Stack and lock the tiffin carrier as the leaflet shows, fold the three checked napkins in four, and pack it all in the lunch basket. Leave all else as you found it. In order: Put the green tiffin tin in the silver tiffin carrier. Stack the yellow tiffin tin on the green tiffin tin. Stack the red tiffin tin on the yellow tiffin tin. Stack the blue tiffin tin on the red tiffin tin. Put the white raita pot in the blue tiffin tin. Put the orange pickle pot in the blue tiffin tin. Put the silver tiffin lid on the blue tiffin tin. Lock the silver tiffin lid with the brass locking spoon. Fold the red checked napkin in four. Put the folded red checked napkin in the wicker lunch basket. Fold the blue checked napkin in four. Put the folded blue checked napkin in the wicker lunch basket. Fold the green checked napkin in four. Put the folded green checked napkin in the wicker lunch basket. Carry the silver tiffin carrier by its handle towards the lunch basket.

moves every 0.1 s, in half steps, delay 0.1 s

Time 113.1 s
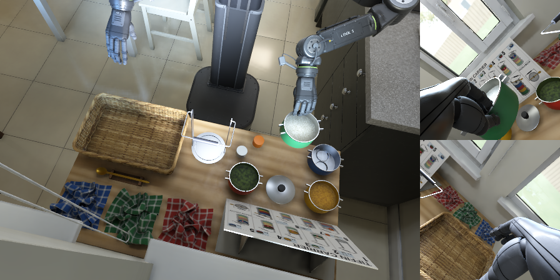C565 R445667404500600500478500402081t513490603i518589604m503590605r489590602l476588586e409627492 L577696370503595470511530595000t513465604i518454605m503457605r490456602l478449592e647645436

L426438511497512500500
L417454514497516500500
L412466517497516500500
L408480519497516500500e440492450
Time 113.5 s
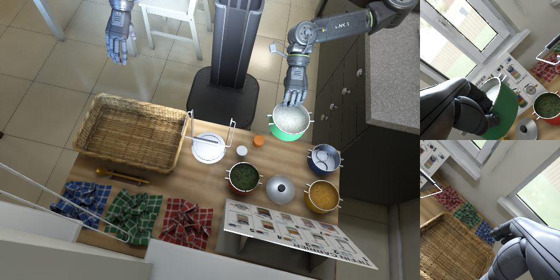C565 R445667404500600500478500402081t513490603i518589604m503590605r489590602l476588586e409627492 L565685371502595469516530594000t513465604i518454605m503457605r490456602l478449592e641642429

L407488521497516500500e436492449
L407494521497514500500m501514490r501506497l499501500e430486449
L407496521497514500500e423476451
L407496521497514500500e418462454
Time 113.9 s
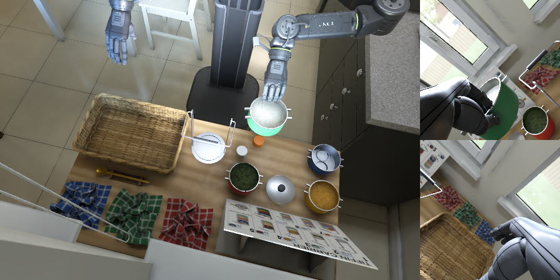C565 R445668404500600500478500402081t513490603i518589604m503590605r489590602l476588586e409627492 L549683374499595469525531592000t513465604i518454605m503457605r490456602l478449592e630640420

L407498521497514500500e414450459
L407498521497514500500m500513491l500502500e415446465
L407498521497514500500e410448471
L409498520497516500500e410466476
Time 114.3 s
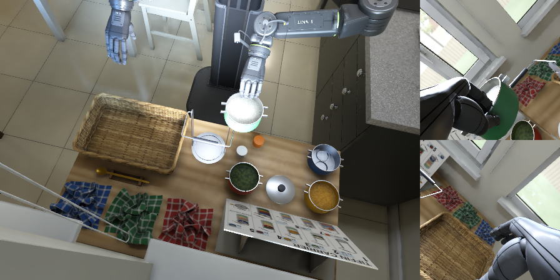C565 R445667404500600500478500402081t513490603i518589604m503590605r489590602l476588586e409627492 L532683377497595468532531589000t513465604i518454605m504457605r490455602l477450592e616633412

L412502520497514500500e417482480
L428512517497512500500
L444522513497510500500
L468530510
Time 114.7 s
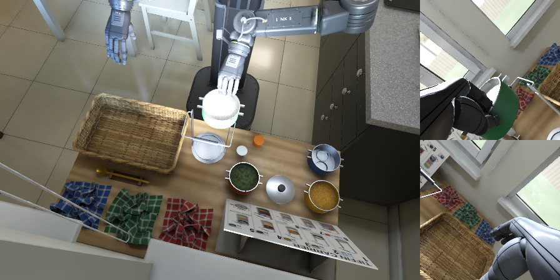C565 R444668404500600500478500402081t513490603i518589604m503590605r489590602l476588586e409627492 L516684380495594467540532586000t513465604i518454605m504457605r490455602l477450592e601628408

L484534507l501502499
L496538505
L500536503
L503532503e494518498
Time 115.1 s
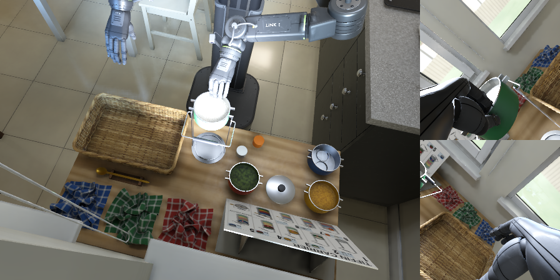C565 R444668404500600500478500402081t513490603i518589604m503590605r489590602l476588586e409627492 L511690381494594467542532585000t513465604i518454605m504457605r490455602l478451591e596633407

L503522503l499500500
L503512503
hold
hold
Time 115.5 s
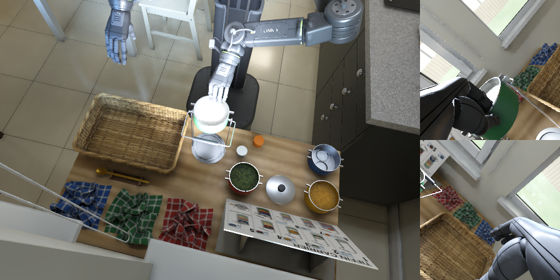C565 R444668404500600500478500402081t513490603i518589604m503590605r489590602l476588586e409627492 L511695381494594467542532585000t513465604i518454605m504457605r490455602l477451591e595635406

Ll501501500
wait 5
L505496504
hold
hold
hold
L502500501499498502500
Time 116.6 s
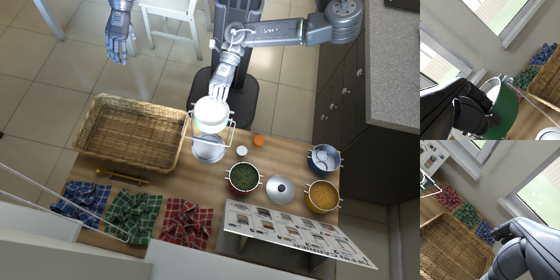C565 R444668404500600500478500402081t513490603i518589604m503590605r489590602l476588586e409627492 L512695381494594467542532585000t513465604i518454605m504457605r490455602l478451591e596636406

L502504501
L502510501499496502500
L503514503499496502500
L503518503499496502500
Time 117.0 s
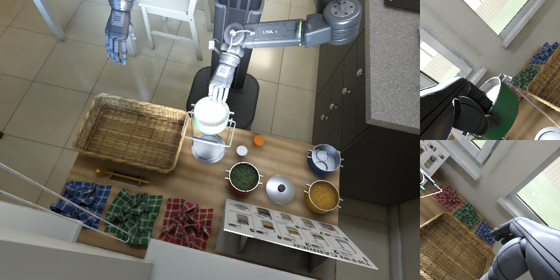C565 R444668404500600500478500402081t513490603i518589604m503590605r489590602l476588586e409627492 L511697381494594467540533586000t513465604i518454605m504457605r490455602l478451591e595637406

L503520503
L503522503
L503522503
L503522503
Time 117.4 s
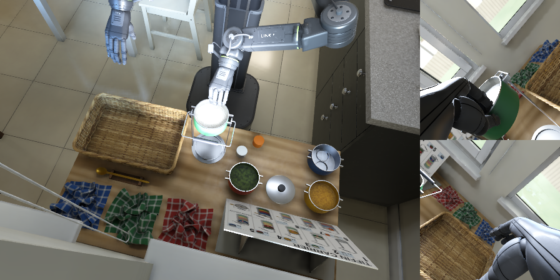C565 R444668404500600500478500402081t513490603i518589604m503590605r489590602l476588586e409627492 L512701381494594467539533586000t513466604i518454605m504457605r490455602l478451592e594640406

L502522504
L502520504e490508499
L502520504
L503518503
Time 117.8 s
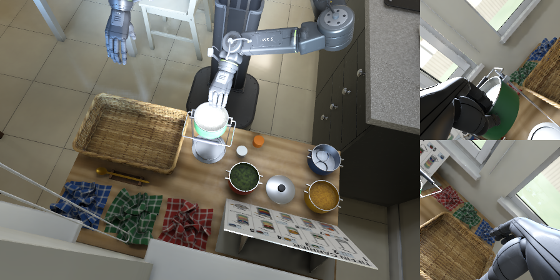C565 R444668404500600500478500402081t513490603i518589604m503590605r489590602l476588586e409627492 L512705381494594467539533586000t513466604i518454605m504457605r490455602l478451592e594642406

L503514503
hold
L503500503
hold
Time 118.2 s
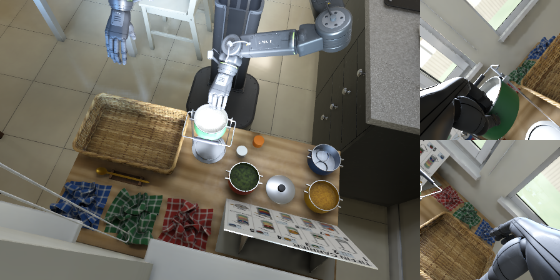C565 R444668404500600500478500402081t513490603i518589604m503590605r489590602l476588586e409627492 L511708381494594467539533586000t513466604i518454605m504457605r490455602l478451592e593644406

hold
L503508503
L503522503
L503542503
L503556503
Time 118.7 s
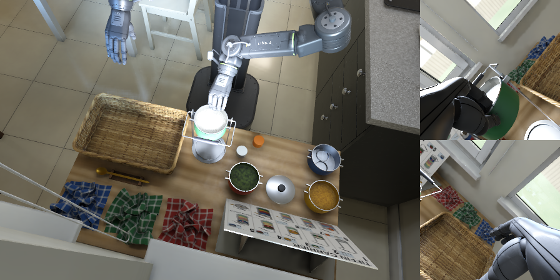C565 R444668404500600500478500402081t513490603i518589604m503590605r489590602l476588586e409627492 L512710381494594467539533586000t513466604i518454605m504457605r490455602l478451592e593645406

L503564503e485538503
L503566503
L502566504
L503568505
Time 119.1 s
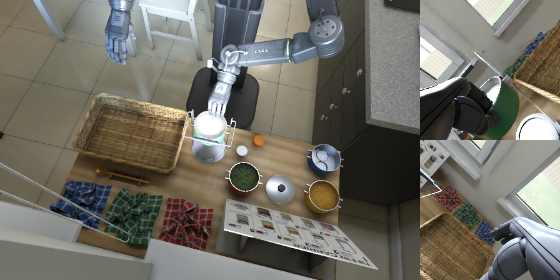C565 R444668404500600500478500402081t513490603i518589604m503590605r489590602l476588586e409627492 L512721381494594467539533586000t513466604i518454605m504457605r490455602l478451592e591652406

L505568504
L503566503e484544510
L503566503e481542510
L503566503e480542512
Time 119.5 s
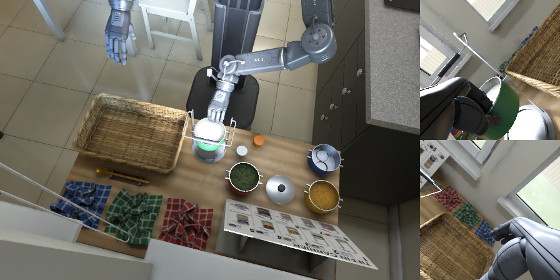C565 R444668404500600500478500402081t513490603i518589604m503590605r489590602l476588586e409627492 L512733381494594467539533586000t513466604i518454605m504457605r490455602l478451592e589660408

L503568503e481544513
L503564503
L503554503
L502540504
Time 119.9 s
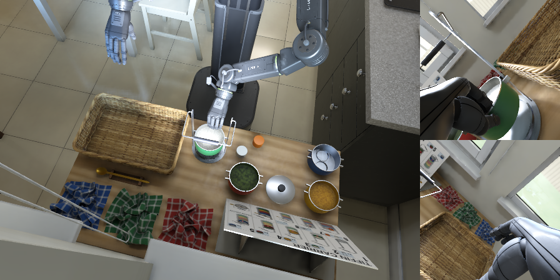C565 R444668404500600500478500402081t513490603i518589604m503590605r489590602l476588586e409627492 L512745381494594467539532586000t513466604i518454605m504457605r490455602l478451592e585667410

L503522503
L503508503
hold
hold
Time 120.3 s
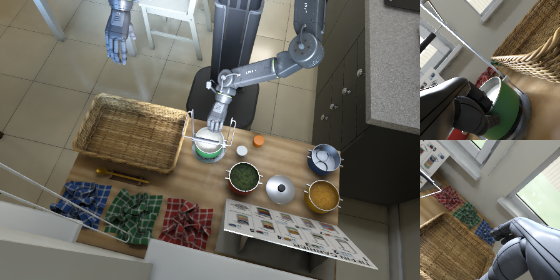C565 R444668404500600500478500402081t513490603i518589604m503590605r489590602l476588586e409627492 L512751381494594467539533586000t513466604i518454605m504457605r490455602l478451592e584671412

L502500501
L502502501
L502506501
L502508501
L502510501
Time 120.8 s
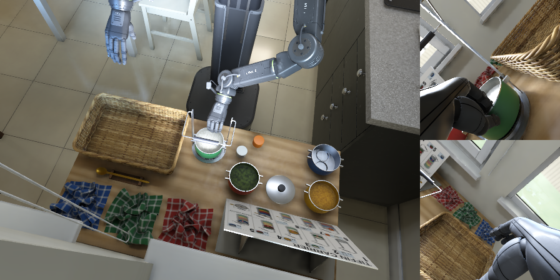C565 R444668405500600500478500402081t513490603i518589604m503590605r489590602l476588586e409627492 L512752381494594467539533586000t513466604i518454605m504457605r490455602l478451592e584672412

L502510501
L502508501
L502506501
hold
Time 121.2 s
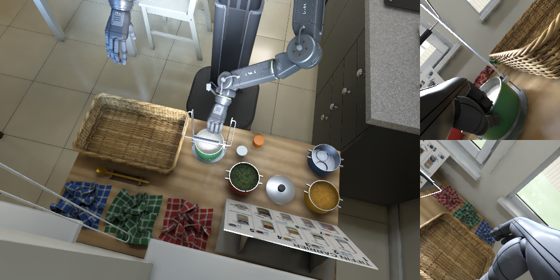C565 R444668405500600500478500402081t513490603i518589604m503590605r489590602l476588586e409627492 L512754381494594467539533586000t513466604i518454605m504457605r490455602l478451591e583673413

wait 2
L502506501500500500500t498482492i499513494m500507496r500504498
Lt500499500i500501500m500501500r500501500l500500501
Lt500501500i500499500m500499500r500499500l500499500
Lt500501500i500499500m500499500r500498500l500498500
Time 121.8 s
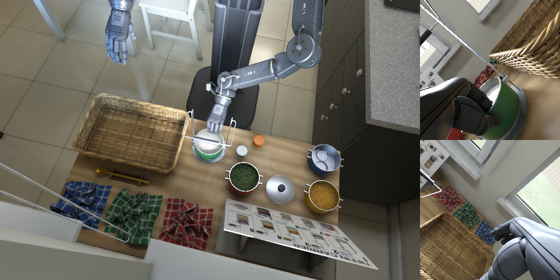C565 R444667405500600500478500402081t513490603i518589604m503590605r489590602l476588586e409627492 L512754381495594466539533586000t514466604i517453606m504456605r489455602l478450592e583674413

Lt499501499i500498499m500498499r500498500l500498500
Lt499502499i500498499m500497499r500497500l500497500
Lt499508500i500492500m500489500r500492500l500495500
Lt499514500i500487500m500484500r500489500l499490500
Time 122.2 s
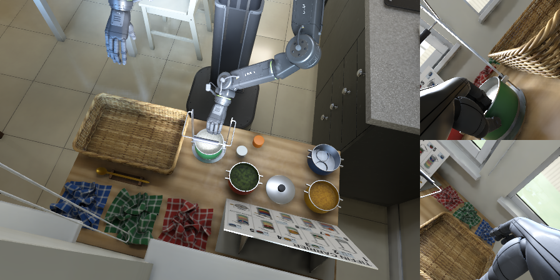C565 R444668404500600500478500402081t513490603i518589604m503590605r489590602l476588586e409627492 L512755381494594466539533586005t513469604i517451605m504453604r490451602l478446592e583674413

Lt499510501i500487500m500489501l499491500
Lt500505500i500496500m500496500l499495500
Li500501500l499500500
Li500503500
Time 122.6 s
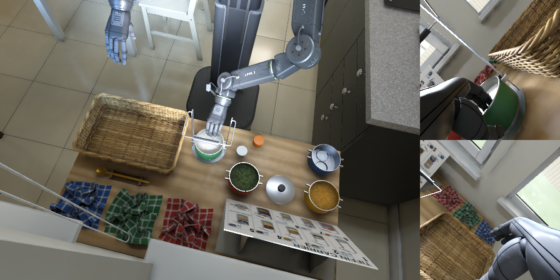C565 R444668405500600500478500402081t513490603i518589604m503590605r489590602l476588586e409627492 L512755381494594467539533586029t513480604i517438605m504440605r490442602l477437592e583674413

L503490503
L503476503l500501500e502480491
L502462501
L502454501
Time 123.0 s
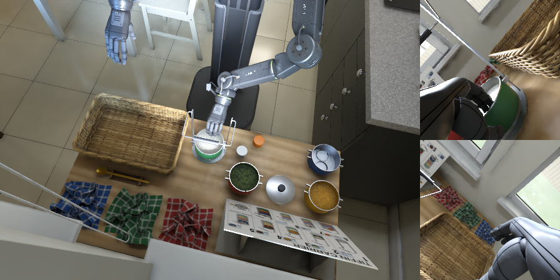C565 R444668405500600500478500402081t513490603i518589604m503590605r489590602l476588586e409627492 L512754381494594467539533586027t513480604i517441605m504441605r490441602l477439592e584673412

L502462501
L502476501
hold
hold
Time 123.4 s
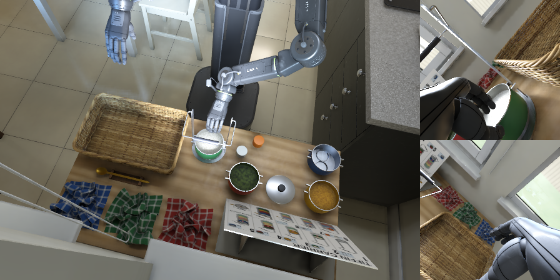C565 R444668405500600500478500402081t513490603i518589604m503590605r489590602l476588586e409627492 L512747381494594467539533586027t513480604i517441605m504441605r490441602l477439592e585669411

hold
L507486501
L510470501
L518450500e523464488
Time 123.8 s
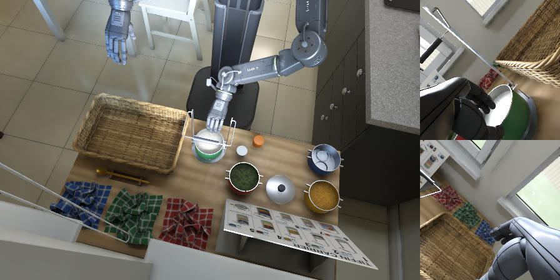C565 R444668404500600500478500402081t513490603i518589604m503590605r489590602l476588586e409627492 L512746381494594466539533586027t513480604i517441605m504441605r490441602l477439592e585669410

L528440498e534454487
L555444491e556452490
L579458483e576458496
L599474479e588464504
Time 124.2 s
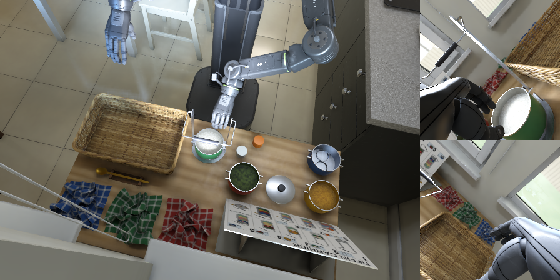C565 R444668405500600500478500402081t513490603i518589604m503590605r489590602l476588586e409627492 L518736380494594466539533586027t513480604i517441605m504441605r490441602l477439592e591662408

L607484478e601482517
L612490476e607492528
L611492474e605490534
L611494471e594482535
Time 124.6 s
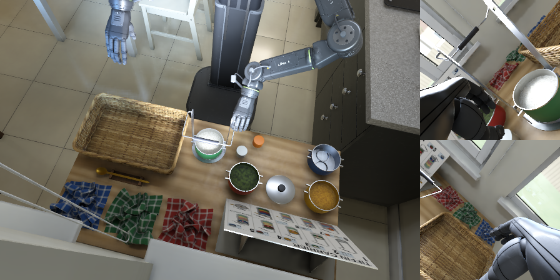C565 R445668404500600500478500402081t513490603i518589604m503590605r489590602l476588586e409627492 L536734376494594467539533586027t513480604i517441605m504441605r490441602l477439592e609657411

L609496464500502500500e591484541
L606498458500508500500e586494547
L605500453500512500500e578494547
L604502449500516500500e565492544
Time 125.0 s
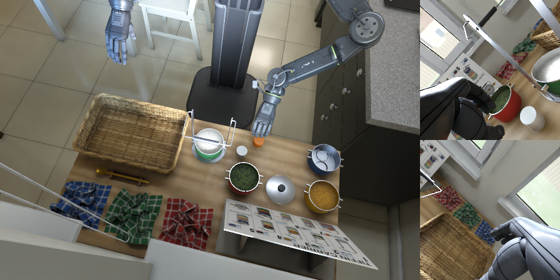C565 R445668405500600500478500402081t513490603i518589604m503590605r489590602l476588586e409627492 L555733369493594467542533585027t513480604i517441605m504441605r490441602l477439592e625655418

L600504446500516500500e553492540
L599504445500516500500e543494533
L599504442500516500500e532500527
L597502441499516502500
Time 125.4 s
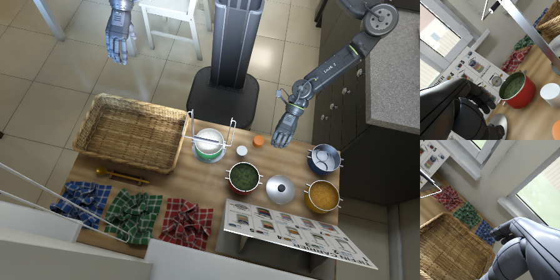C565 R445668405500600500478500402081t513490603i518589604m503590605r489590602l476588586e409627492 L572734360490594468550533580027t513480604i517441605m504441605r490441602l477439592e636653425

L597504441500516500500
L596504442500516500500
L597504444500516500500
L602504442500514500500
